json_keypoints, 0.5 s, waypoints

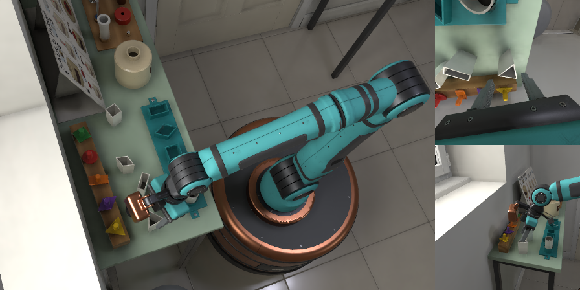R 563 -182 102, 37 -8 -93, 20 98 0, 58. Camera 823 25 1401, -37 -17 -91, -70 69 16
{"arm": {"points": [518.6, -172.8, 213.4, 555.3, -220.2, 102.4, 570.5, -143.8, 102.2]}}

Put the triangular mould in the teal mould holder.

{"arm": {"points": [526.7, -175.2, 167.6, 564.3, -221.5, 56.5, 578.9, -145.0, 56.8]}}
